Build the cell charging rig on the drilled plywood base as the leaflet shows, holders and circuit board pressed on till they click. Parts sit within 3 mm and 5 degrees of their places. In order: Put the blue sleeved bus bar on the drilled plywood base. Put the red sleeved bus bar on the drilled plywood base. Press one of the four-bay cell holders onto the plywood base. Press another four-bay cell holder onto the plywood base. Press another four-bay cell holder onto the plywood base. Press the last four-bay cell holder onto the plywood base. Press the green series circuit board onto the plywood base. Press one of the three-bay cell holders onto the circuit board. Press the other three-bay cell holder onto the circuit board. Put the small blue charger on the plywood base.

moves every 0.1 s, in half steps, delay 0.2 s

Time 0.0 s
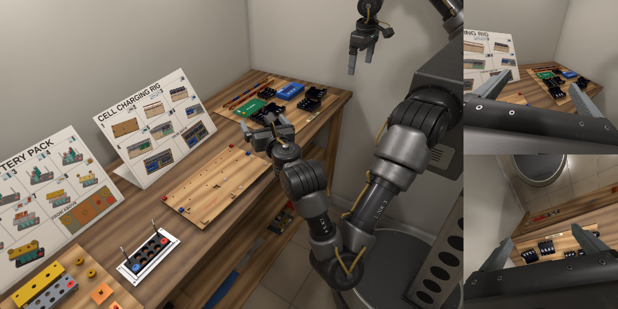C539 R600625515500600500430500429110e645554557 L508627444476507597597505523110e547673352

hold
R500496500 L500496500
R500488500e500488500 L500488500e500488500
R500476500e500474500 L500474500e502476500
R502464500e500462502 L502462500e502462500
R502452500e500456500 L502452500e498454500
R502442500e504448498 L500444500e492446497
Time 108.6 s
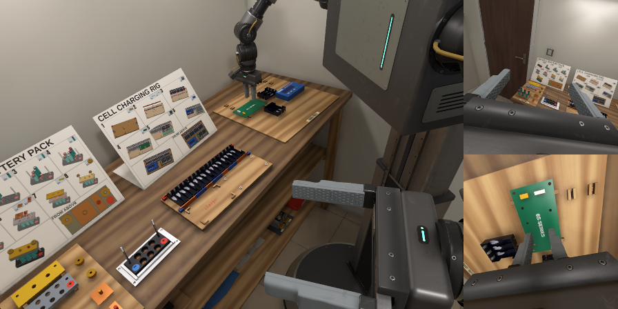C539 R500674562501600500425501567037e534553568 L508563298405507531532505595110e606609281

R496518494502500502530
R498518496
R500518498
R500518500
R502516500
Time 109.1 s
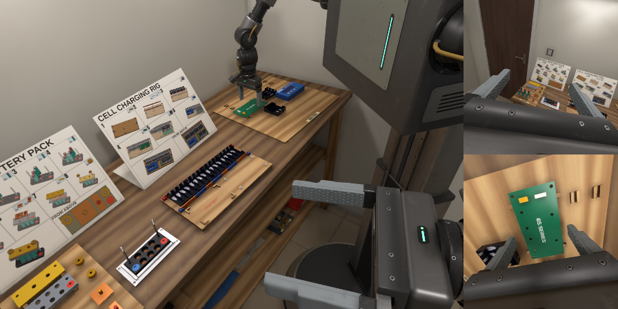C539 R499679561499600501426499567095e531555567 L508563298405507531532505595110e606609281

R502514500
R500512500
R498512500
R500512500
R500510500
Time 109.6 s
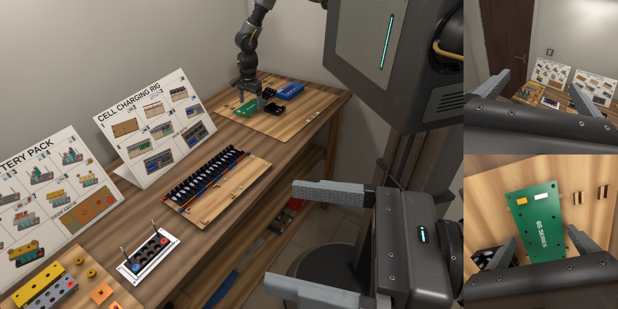C539 R499683561499600500425499567095e528558566 L508563298405507531532505595110e606609281

R500508500
R500508500
R500506500
R500504500
hold
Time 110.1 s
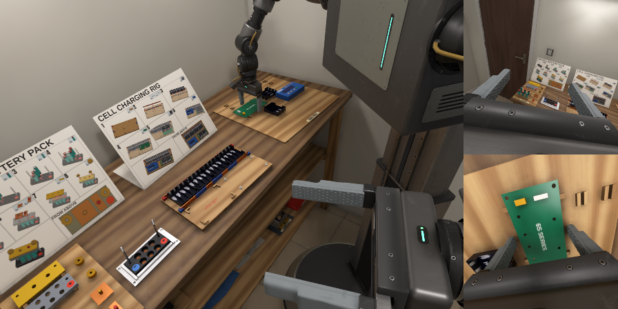C539 R499685561499600500426499567095e527559565 L508563298405507531532505595110e606609281

hold
hold
R500500500500500500460
R500500500500500500460
R500500500500500500460
R500500500500500500460
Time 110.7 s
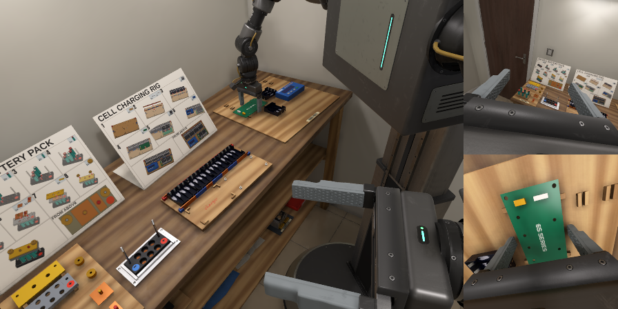C539 R499686561499600500425499567084e526560565 L508563298405507531532505595110e606609281

R500500500500500500490
R500500500500500500490
R500492500500500500490
R500476500
R500458498
R499444492
R500440472
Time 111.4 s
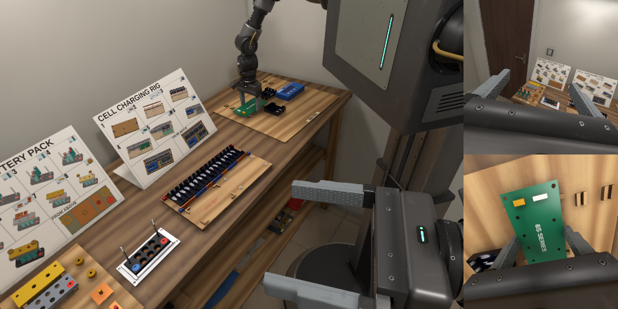C539 R499684561500600500425499567082e527558565 L508563298405507531532505595110e606609281

R496444438
R494458408500498498500
R493472390
R492482384
R492486382
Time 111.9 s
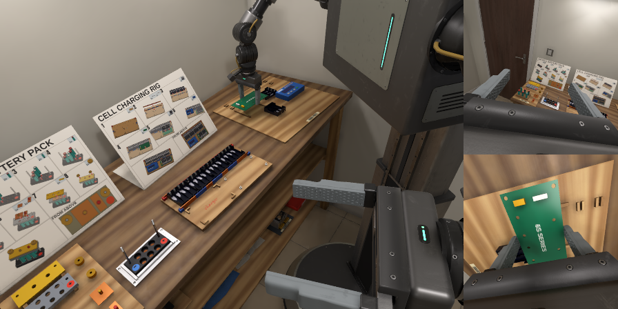C539 R498671550499600501425499566082e534553568 L508563298405507531532505595110e606609282

R494490382
R494494382500498500500
R494496382
R494496380
R494498382498498498500
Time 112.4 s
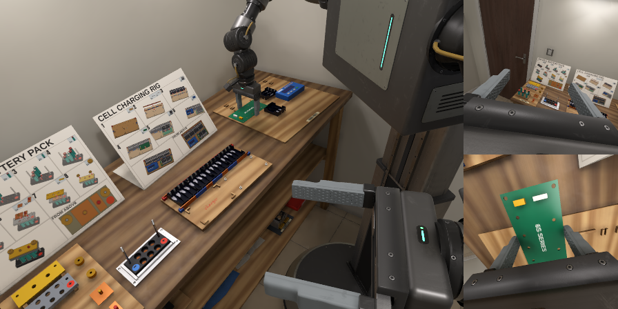C539 R497667521500600501425499566082e520558562 L508563298405507531532505595110e606609281

R492498382e407528422
R492500382e403528404
R494502382500498500500e407528396
R494504382
R494506382
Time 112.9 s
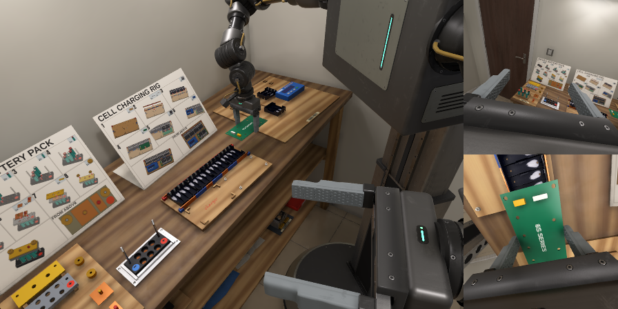C539 R495667491500600500424500565082e497566544 L508563298405507531532505595110e606609281

R494510388
R495514400500498500500
R496516416
R495520432
R497524450
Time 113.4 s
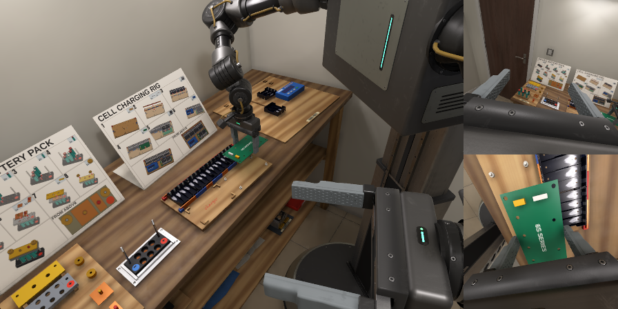C539 R493669463500600500423500564082e480574516 L508563297405507531532505595110e606609281

R498528466
R499528480
R499526492
R500520498
hold
